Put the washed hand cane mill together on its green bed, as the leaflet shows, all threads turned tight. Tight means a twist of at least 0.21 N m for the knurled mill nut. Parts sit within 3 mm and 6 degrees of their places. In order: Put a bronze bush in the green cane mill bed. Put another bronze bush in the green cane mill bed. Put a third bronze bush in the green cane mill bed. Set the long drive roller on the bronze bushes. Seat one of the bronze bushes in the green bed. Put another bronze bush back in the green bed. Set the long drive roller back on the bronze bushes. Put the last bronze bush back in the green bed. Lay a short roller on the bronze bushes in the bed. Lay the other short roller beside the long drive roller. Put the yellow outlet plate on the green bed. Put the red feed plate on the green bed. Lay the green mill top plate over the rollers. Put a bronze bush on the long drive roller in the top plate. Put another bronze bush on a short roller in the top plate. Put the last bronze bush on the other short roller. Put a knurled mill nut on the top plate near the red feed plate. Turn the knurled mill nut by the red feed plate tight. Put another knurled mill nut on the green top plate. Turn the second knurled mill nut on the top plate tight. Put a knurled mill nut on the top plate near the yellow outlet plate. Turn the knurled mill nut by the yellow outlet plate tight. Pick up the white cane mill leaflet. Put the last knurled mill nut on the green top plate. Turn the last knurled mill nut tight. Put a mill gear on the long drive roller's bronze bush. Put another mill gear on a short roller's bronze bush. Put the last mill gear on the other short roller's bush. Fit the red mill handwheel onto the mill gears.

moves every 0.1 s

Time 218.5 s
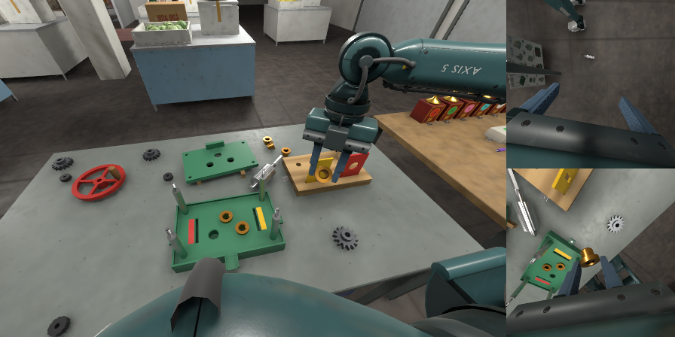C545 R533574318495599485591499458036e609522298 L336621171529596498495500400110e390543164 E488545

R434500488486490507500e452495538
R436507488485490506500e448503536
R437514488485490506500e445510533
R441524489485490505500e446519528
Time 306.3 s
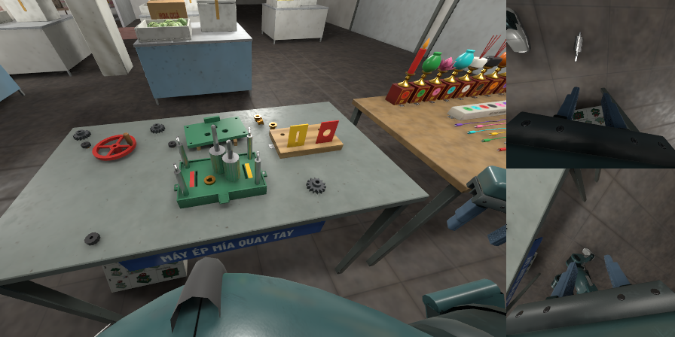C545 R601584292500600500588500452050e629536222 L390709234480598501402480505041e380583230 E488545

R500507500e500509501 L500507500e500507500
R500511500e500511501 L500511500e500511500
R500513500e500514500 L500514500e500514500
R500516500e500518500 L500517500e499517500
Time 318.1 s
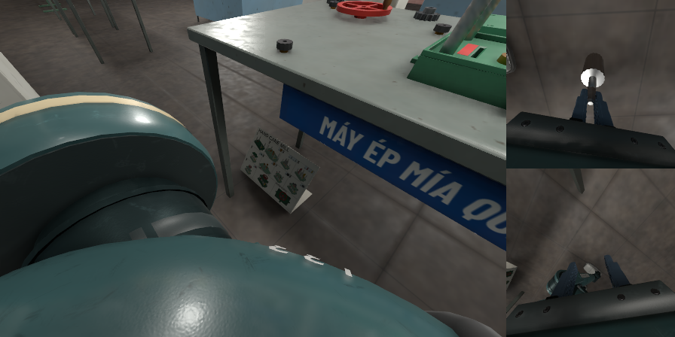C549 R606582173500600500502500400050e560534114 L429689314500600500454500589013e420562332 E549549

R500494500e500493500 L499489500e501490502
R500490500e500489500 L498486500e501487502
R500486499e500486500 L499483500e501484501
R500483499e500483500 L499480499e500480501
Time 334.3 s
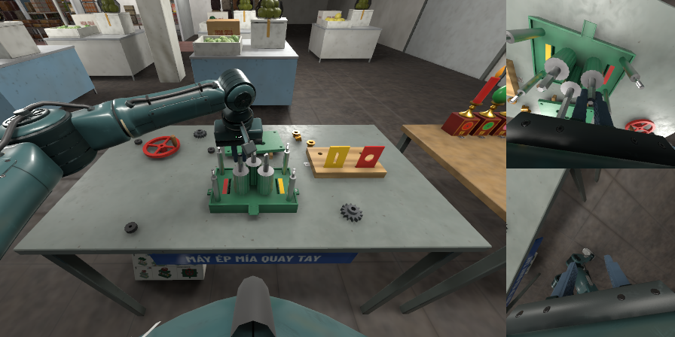C541 R612585269500600500576500435050e626538196 L491586357499597525400501490013e426540307 E500541

L500500500500500500510
hold
hold
hold
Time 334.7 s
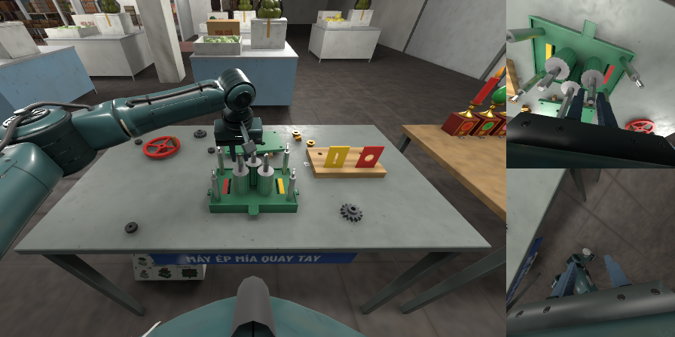C541 R612585270500600500576500435050e626538196 L491586357499597525400502490023e426540308 E500541

hold
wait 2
L500500500500500500495
hold
hold
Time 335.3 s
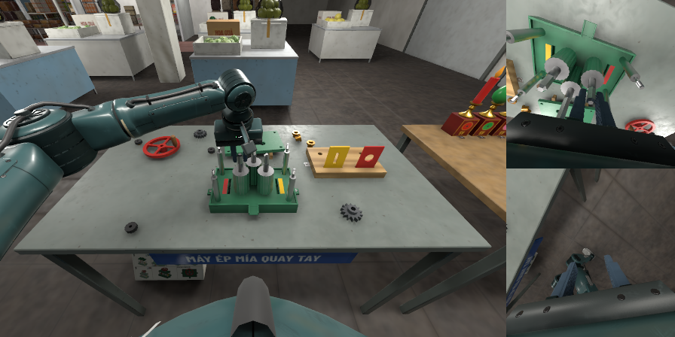C541 R612585270500600500576500435050e626538196 L491586357499597525400501490018e426540308 E500541

hold
hold
L500500500500500500510
hold
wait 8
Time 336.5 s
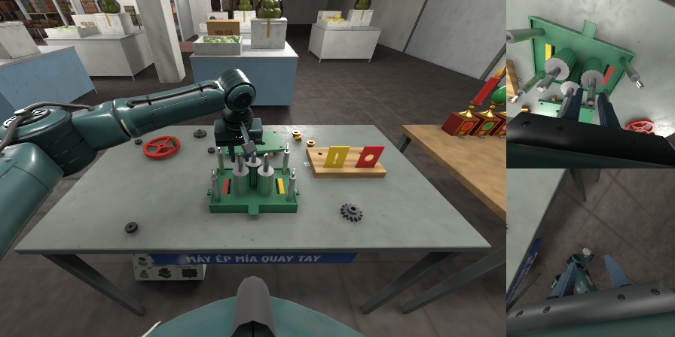C541 R612585270500600500576500435050e626538196 L491586357499597525400501490028e426540308 E500541

L500492500
L500482500500500500516
L500466500
L500457500500500500531
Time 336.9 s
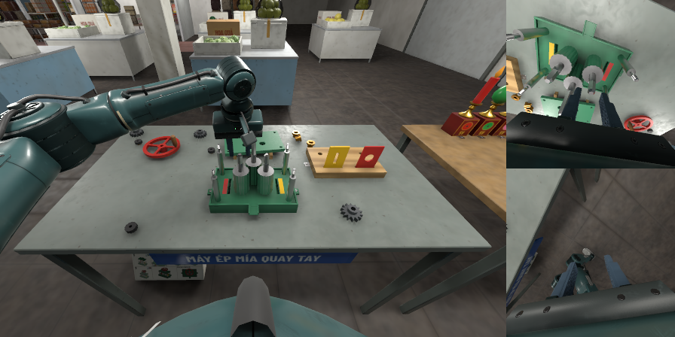C541 R612585270500600500576500435050e626538196 L491578357499597525400502490038e426537308 E500541

L500460501
L500473500
R500500500 L500487500
hold
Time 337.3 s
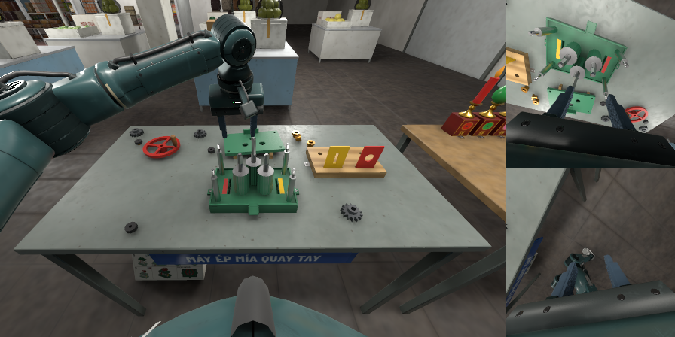C541 R612585270500600500576500435050e626538196 L491566357499597525400502490060e428531308 E500541

hold
hold
B504500500
L500500500 B515500500
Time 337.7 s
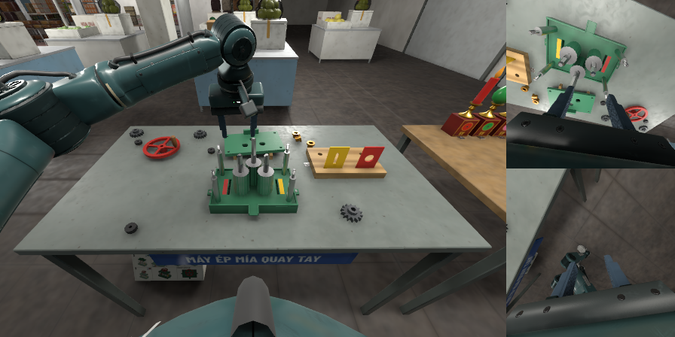C541 R612585270500600500576500435050e626538197 L491565357499597525400501490060e428531308 E500541

B531499501
B545499502
B553499502
B555499501
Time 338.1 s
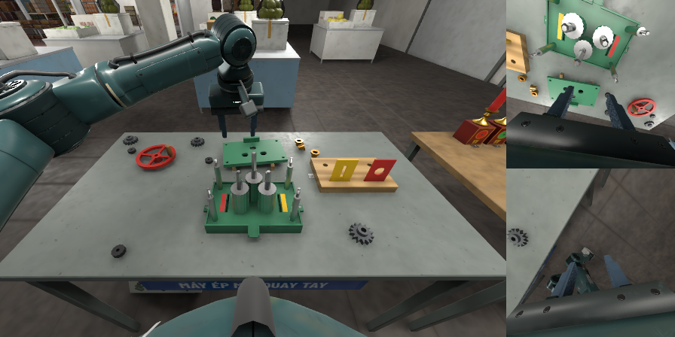C541 R612585270500600500576500435050e626538193 L491566357499597525400501490060e428531304 E500541

B549499501
B538499501
B524499501
hold
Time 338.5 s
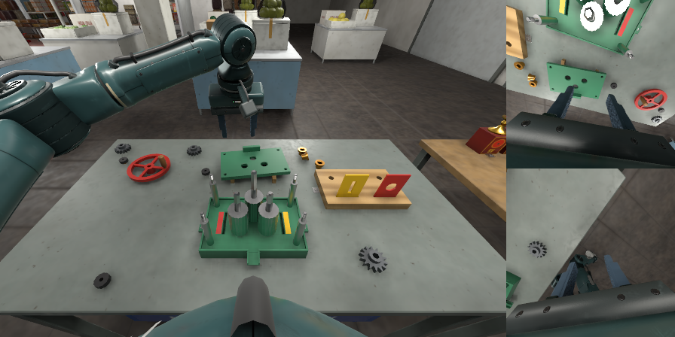C542 R612585269500600500576500435050e626538195 L491566357499597524400501490060e428531306 E500541

hold
hold
hold
hold
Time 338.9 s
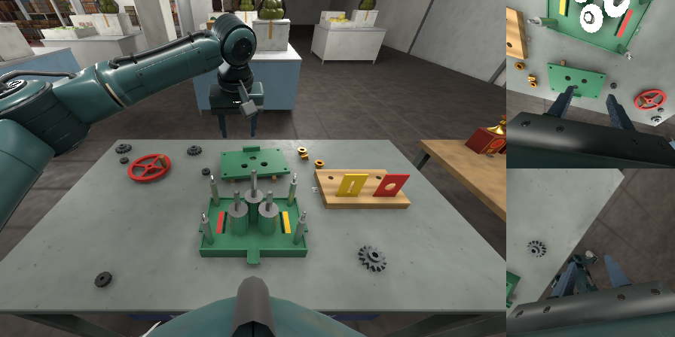C541 R612585269500600500576500435050e626538196 L491566357499597525400501490060e428531307 E500541

hold
hold
R496500509500503500500 L491500494499497500500
R491499521499506501496 L481499486499492499500
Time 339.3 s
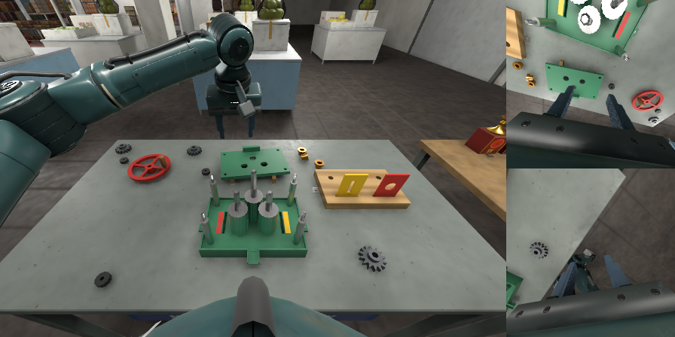C541 R611585272500600500574500433050e627538198 L488565355498597524401501487060e426531307 E500541

R484499536499510502500 L467498477498487498500
R479499548499515502493 L456497469497483497500e455499485
R477498554499517502500 L449497465496480497500e449493478
R476498556499517502497 L447497463496479498500e449487472
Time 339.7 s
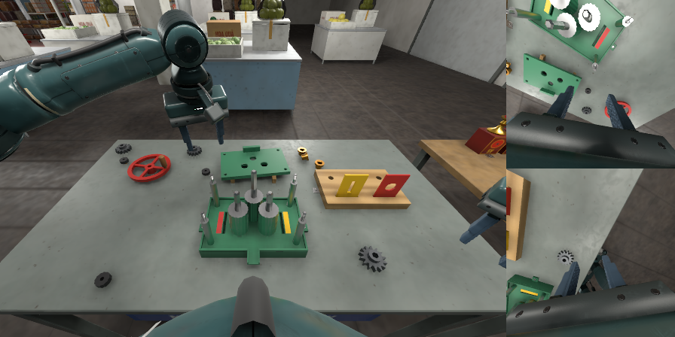C541 R602585293496600498558501419040e634538222 L469564342497598520408504462060e408531301 E500541

R475498558499517503500 L447496461496479498500
R475498557499517503497 L448496461495479497500
R475498558499518502500 L447497461495478497500
R476498557500518502497 L447497462495479497500
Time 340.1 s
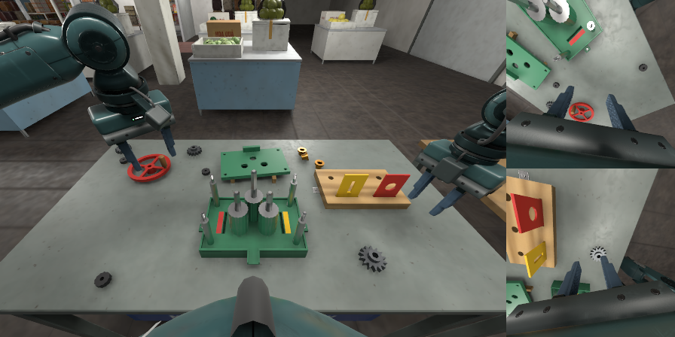C541 R592584315492600497538501408037e633541252 L449563327496599514422505438060e388530286 E500541

R476498558500518503500e481501555 L447496462496479497500
R476498559499518503497e476498554 L447496461496478498500
R477498556499517502500 L448496462495479498500
R478499552500515502500 L448496462495479497500
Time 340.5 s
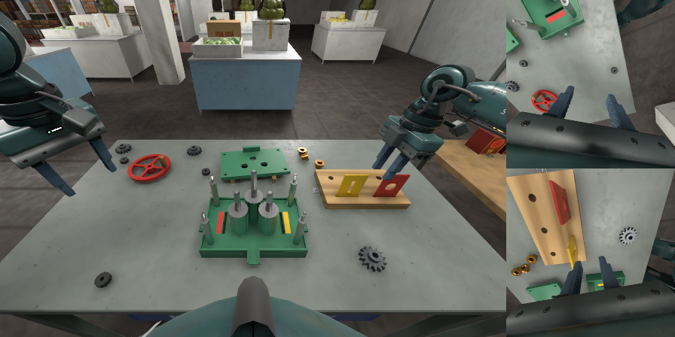C541 R580583342486599498510499400031e622541275 L424561309497600506448503414060e373533265 E500541

R484499540501512501500 L449496462496479497500
R491498526501508501500 L453497466496481498500
R497499513 L465497474497486499500
R499500504501501500500 L477498483498490499500
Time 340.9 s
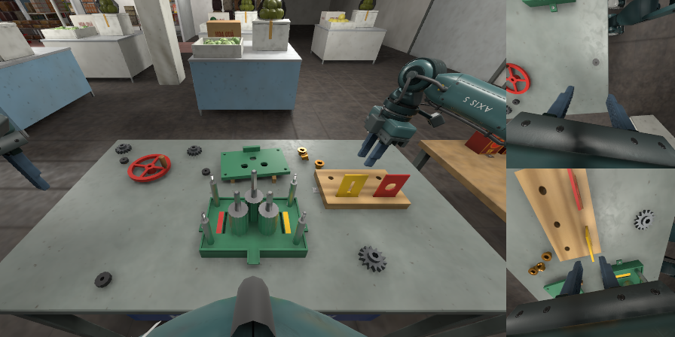C541 R576583352485599500500500400031e615541285 L407560296500600501471501404060e366537242 E500541

R501500500 L489499492
L496499498
hold
hold
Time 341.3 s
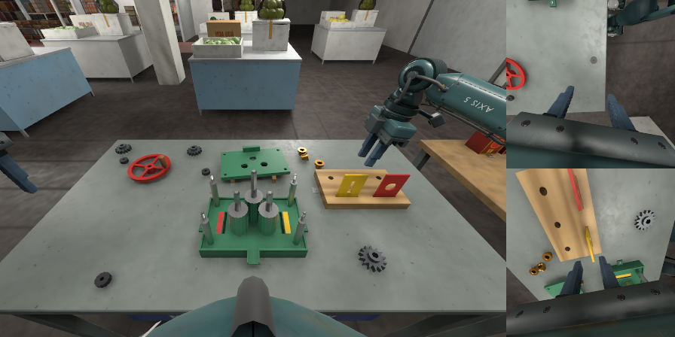C541 R576583352485599500500500400031e615541284 L405560294500600500473500404060e365537239 E500541

R500508500 L500500500
R500516500
R500524499500500501500
R500527499
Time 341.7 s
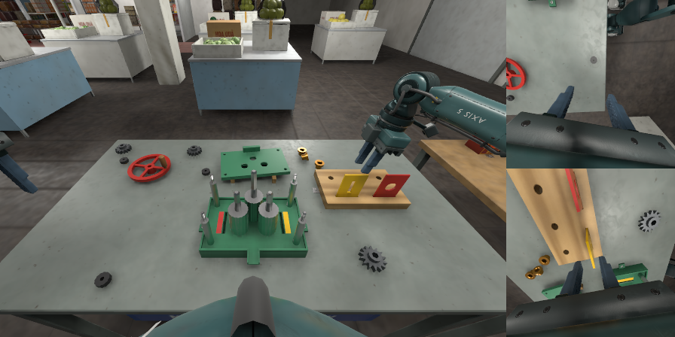C541 R576590352484599500500500400031e615543284 L405560294500600500473500404060e365537239 E500541

R499524499
R498519500
R498515500
R499513500
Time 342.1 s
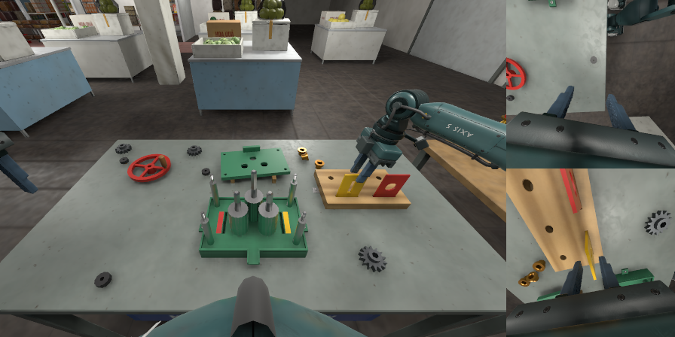C541 R576598352484599500500500400031e615547283 L405560294500600500473500404060e366537239 E500541

R499508500
hold
hold
R500499500501500500469
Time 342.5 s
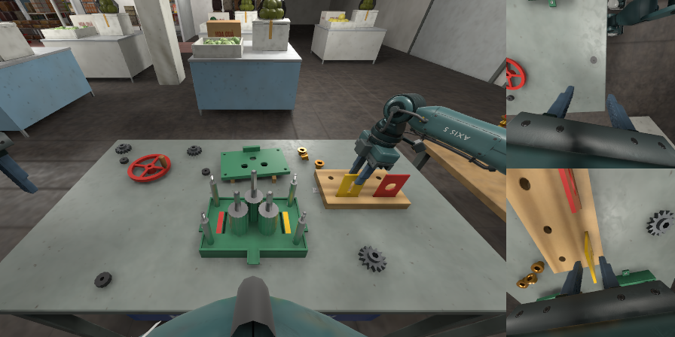C541 R576600352484599500500500400029e615548283 L405560294500600500473500404060e365537239 E500541

hold
hold
hold
hold
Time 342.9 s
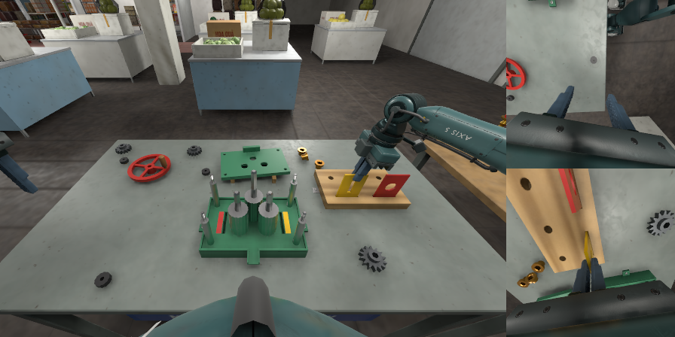C541 R576600352484599501500501400005e616548283 L405560294500600500473500404060e365537239 E500541

hold
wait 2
R500490500
R500477500
R500461500
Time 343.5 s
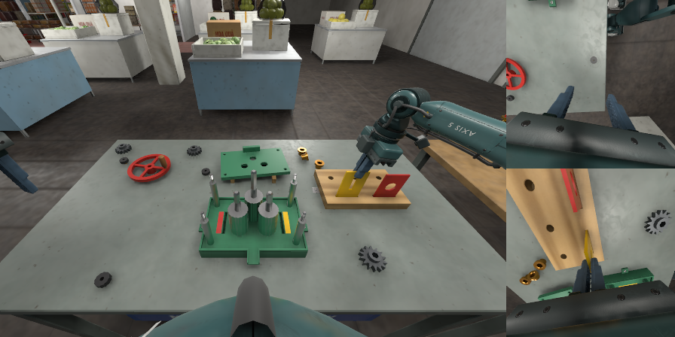C541 R576595352484599501500501400004e616546283 L405560294500600500473500404060e365537239 E500541

R499449500500499500500
R491442497500491500500
R482443492500482500500e491475509
R476444489500476500500
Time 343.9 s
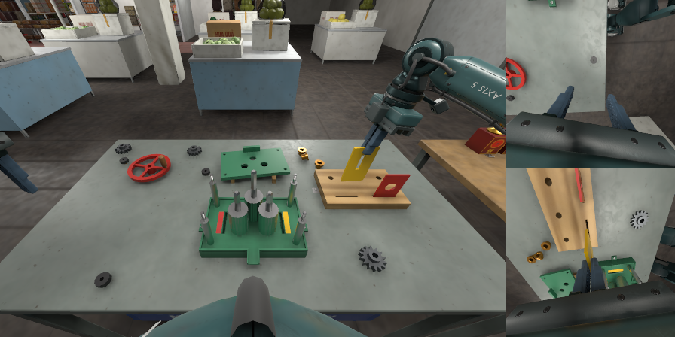C541 R572572350484599499513501401004e613537286 L405560294500600500473500404060e365537239 E500541

R473444487499473500500e484466511
R471446486499471500500e482458508
R468449485500471500500e480453505
R460459482500470500500e477455503
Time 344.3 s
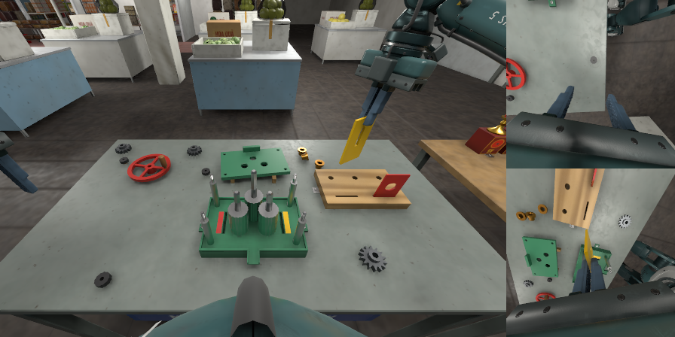C541 R559548344486599492553501415004e606520290 L405560294500600500473500404060e365537239 E500541

R453469479500469500500e475461502
R448482476500469500500e474472505
R446494475500470500500e474485510
R447508476500470500500e475497514
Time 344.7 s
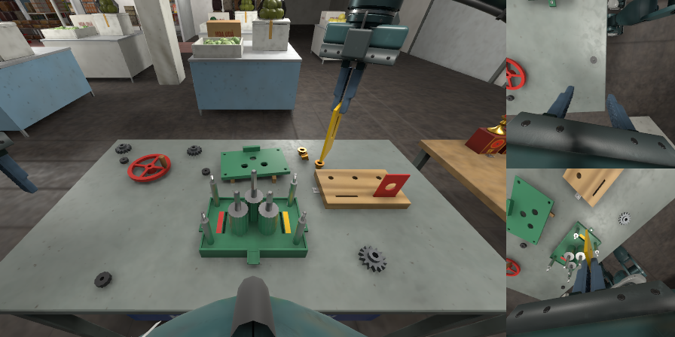C541 R540540335491599488582501443004e594507292 L405560294500600500473500404060e366537239 E500541

R453521479500470501500e477506516
R467538485500470501500e485515515
R481553491500474501500e494523513
R490560495500481501500e499526511
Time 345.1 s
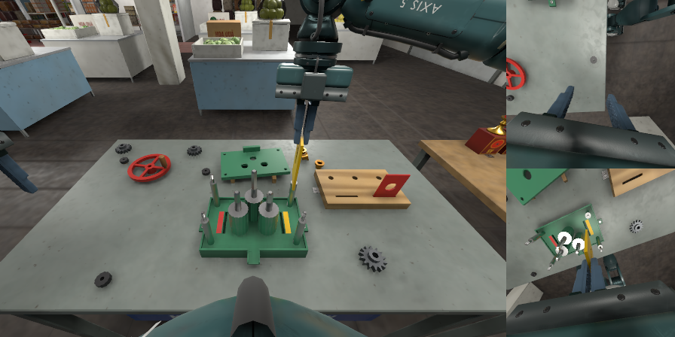C541 R523552328497599486599501484004e588513299 L405560294500600500473500404060e366537239 E500541

R495561497500488500500
R498560499500494500500
R500555500
R500541500
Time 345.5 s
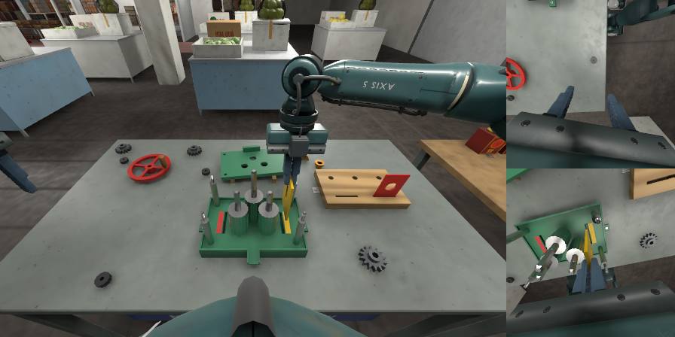C541 R521581327499599485600501500004e588525302 L405560294500600500473500404060e366537239 E500541

R500526499
R500512499
hold
hold
hold
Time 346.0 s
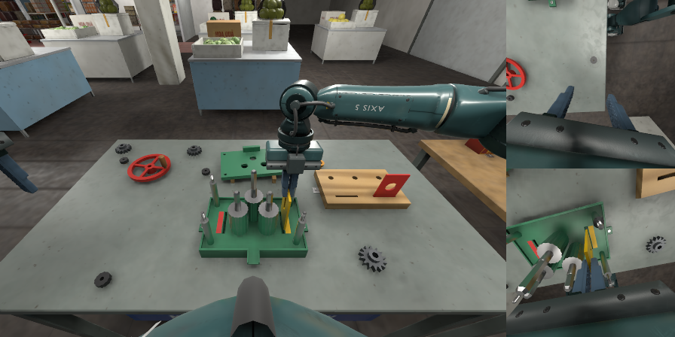C541 R521588326499599485600501500004e589529303 L405560294500600500473500404060e366537239 E500541

hold
R500501501
R500503501
R499505500
R499506500
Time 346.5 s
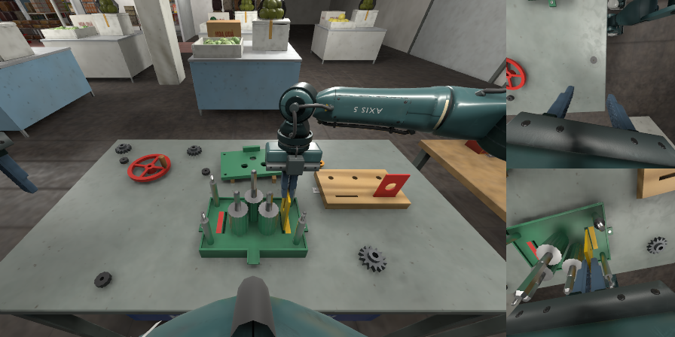C541 R520590327499599485600501500004e588529303 L405560294500600500473500404060e366537239 E500541

R499506500500499499500
R499505501
R499505501500500500500
R500506500
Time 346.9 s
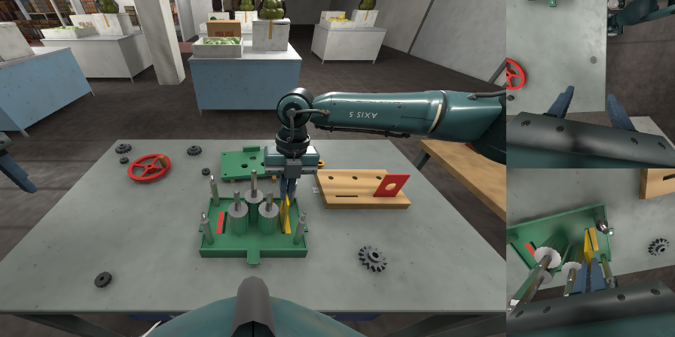C541 R520592327500599485600500501004e588531303 L405560294500600500473500404060e366537239 E500541

R500506500
R500505500
R500505500
R500506500
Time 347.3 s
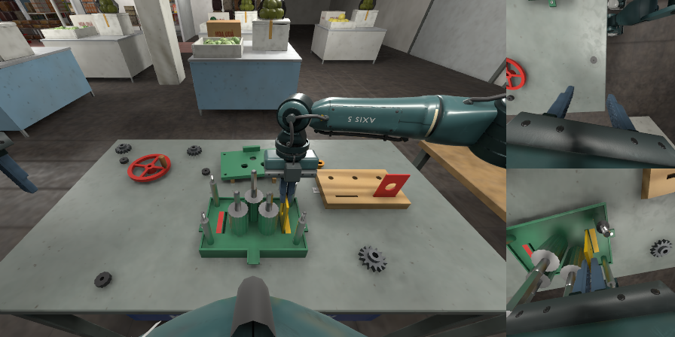C541 R520595327500599485600500500004e588532303 L405560294500600500473500404060e366537239 E500541

R500506500
R500505500
R500504500500500500510
R500504500500500500509
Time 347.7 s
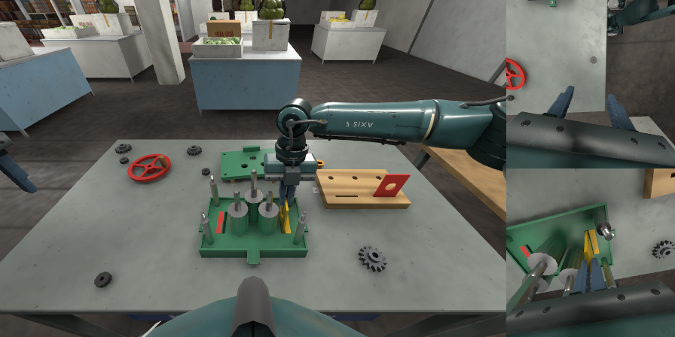C541 R520597327500599485600500500004e588533304 L405560294500600500473500404060e366537239 E500541

hold
hold
hold
hold
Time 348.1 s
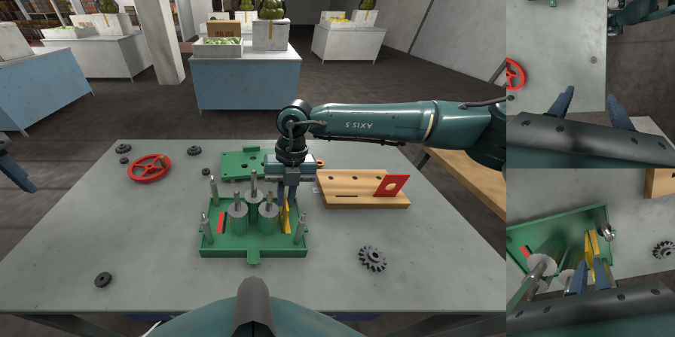C541 R520597327500599485600500500013e587533304 L405560294500600500473500404060e366537239 E500541

R500490500
R501477500500501500510
R508463503501507500500
R517456506501515500516
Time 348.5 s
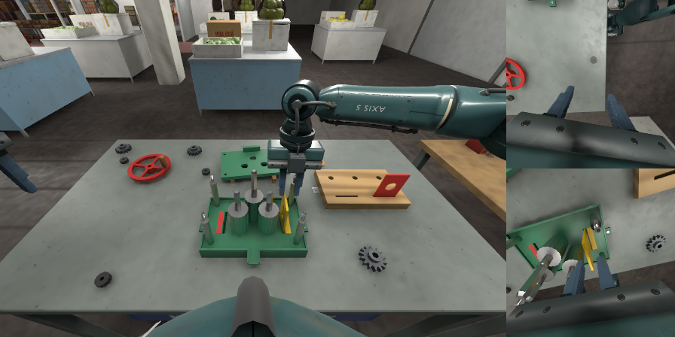C541 R523586328499599486600500493027e589529302 L405560294500600500473500404060e366537239 E500541

R533462510502523499500
R547476514502529498500
R557489517502531498500
R560497518502530498500
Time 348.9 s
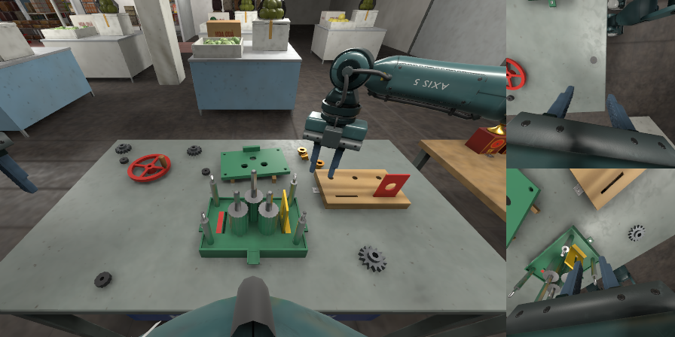C541 R543577334495599491588500453030e602525294 L405560294500600500473500404060e365537239 E500541

R560500518503530498500
R560501519503531497500e526501476
R561502519502531497500e521499478
R560503519502530498500
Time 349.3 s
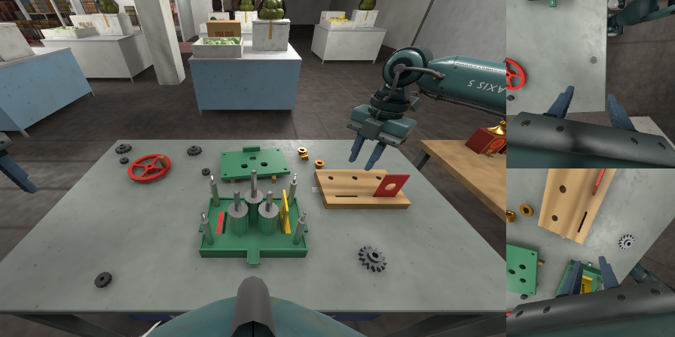C541 R570577342495600496557500418030e614526284 L405560294500600500473500404060e366537239 E500541

R560506518502530497500
R560509517501529497500
R557510516501528497500
R554511516501527497500
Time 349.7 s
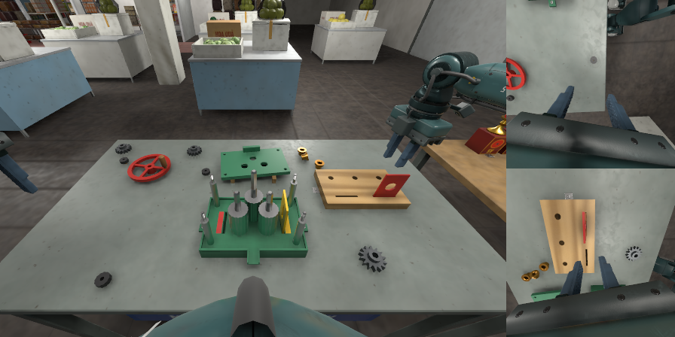C541 R595581349498600499517500401030e619529278 L405560294500600500473500404060e365537239 E500541

R540508512501520497500
R526506508500513498500
R512503504500506499500
hold
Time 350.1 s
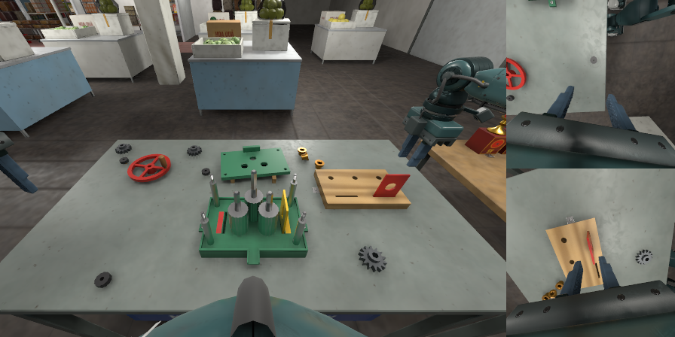C541 R605583352500600500500500400030e619530279 L405560294500600500473500404060e365537239 E500541

hold
hold
hold
R500507500
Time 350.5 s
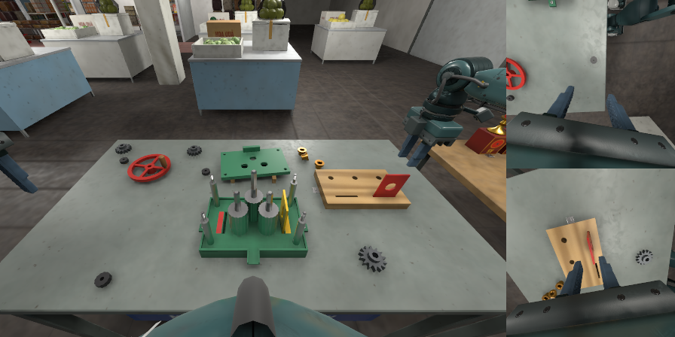C541 R605583352500600500500500400030e619530279 L405560294500600500473500404060e365537239 E500541

R501516499501500500500
R501524499
R501526499
R501524499e501506499
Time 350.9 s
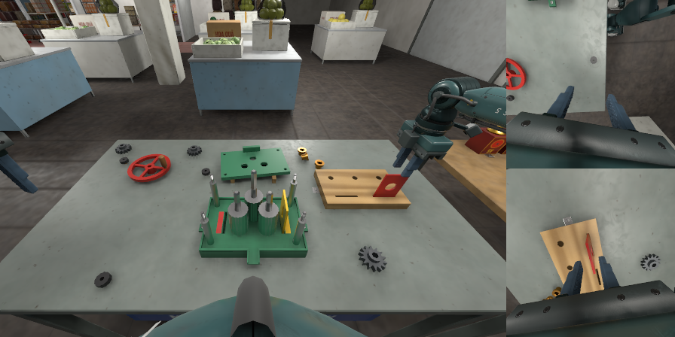C541 R605592352500600500500500400030e620534278 L405560294500600500473500404060e365537239 E500541

R501519499e501503498
R500515500
R499513500
R499507500
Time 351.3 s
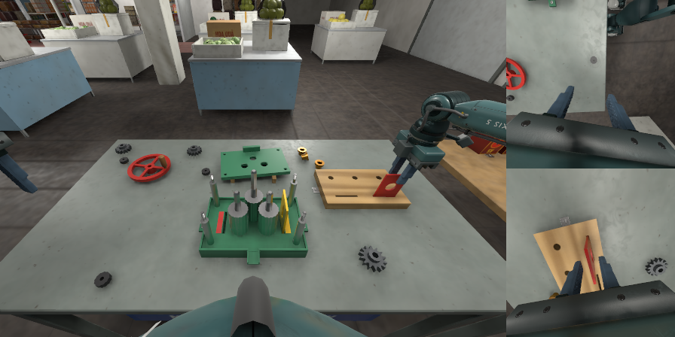C541 R606600352500600500500500400030e620535278 L405560294500600500473500404060e366537239 E500541

R500502500
hold
R500500500500500500470
hold
hold
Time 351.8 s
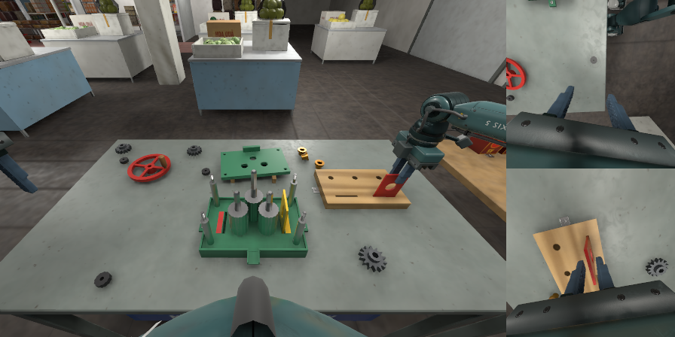C541 R606600352500600501500501400021e620535278 L405560294500600500473500404060e366537239 E500541

hold
hold
hold
hold
hold
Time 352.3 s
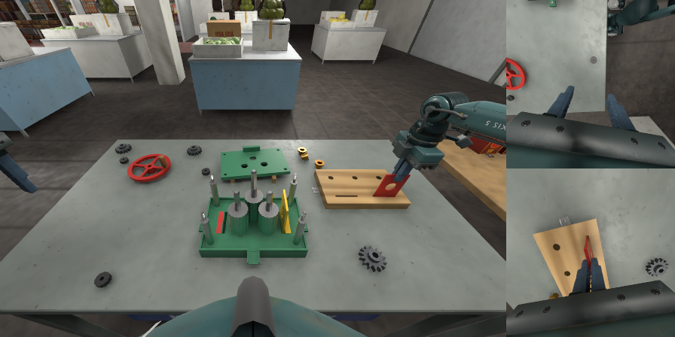C541 R606600352500600501500501400004e620535278 L405560294500600500473500404060e366537239 E500541

R500489500
R500476500
R500458501
R497447501500499500500
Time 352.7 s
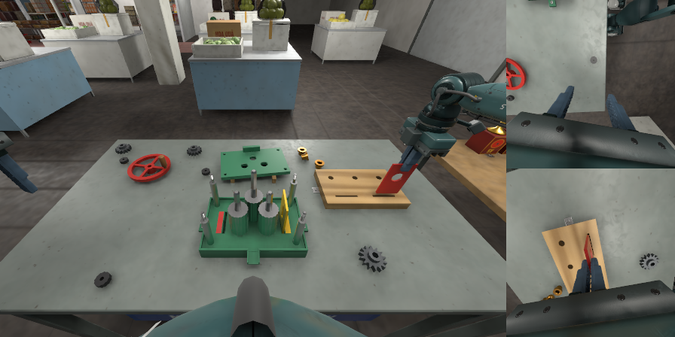C541 R606587352500600501500501400004e620532278 L405560294500600500473500404060e365537239 E500541

R482446503500494500500
R466452506500488500500
R455457509500484500500e480478518
R451459509500482500500
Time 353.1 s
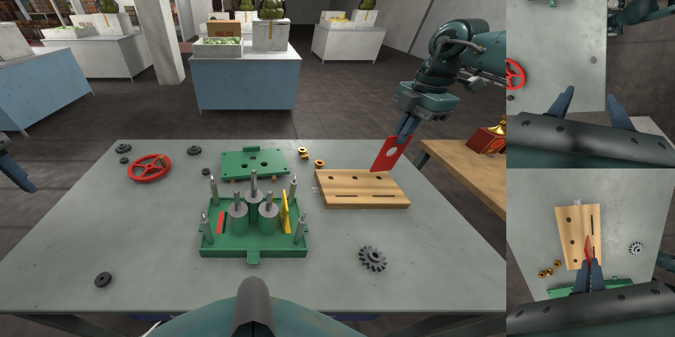C541 R590566354500600501519501402004e614524282 L405560294500600500473500404060e365537239 E500541

R451460509500482499500
R451461509500482500500
R449462508500482500500
R448465507500482500500
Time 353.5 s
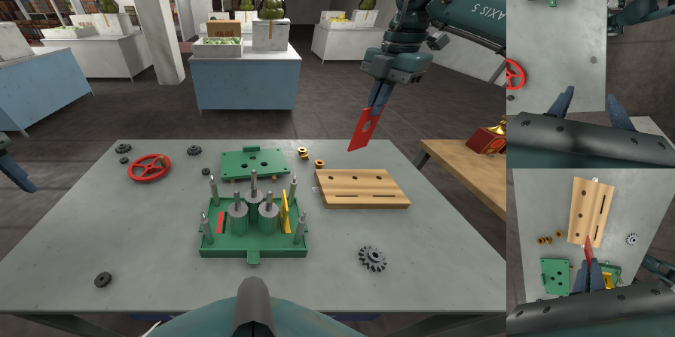C541 R568549358500600501545500411004e601515291 L405560294500600500473500404060e365537239 E500541

R444471503500482500500
R441478499500481500500
R439486494500481500500
R438493491500482501500e468491510
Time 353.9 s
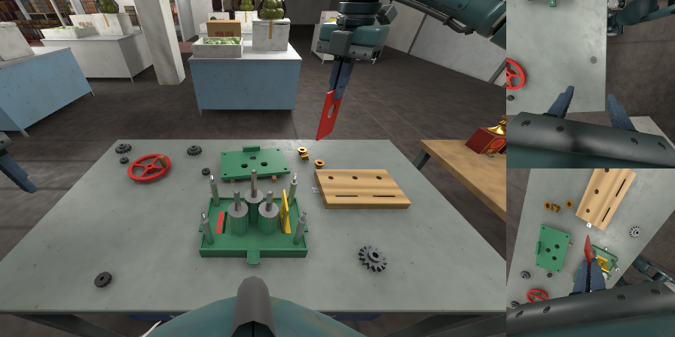C541 R542541357500600500568500427004e586510298 L405560294500600500473500404060e365537239 E500541

R437498489500482500500e466493509
R437500488500482500500e464495508
R436501487500482500500
R438500488500482500500
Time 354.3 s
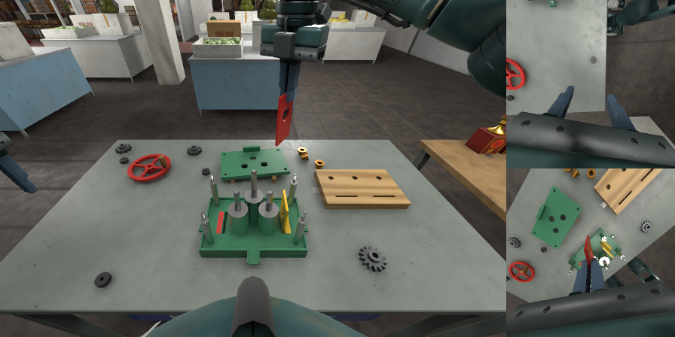C541 R515541351501600500585500448004e569507302 L405560294500600500473500404060e365537239 E500541

R438500487500482501500
R438503485500482501500
R444512478501481500500
R453523470501480500500
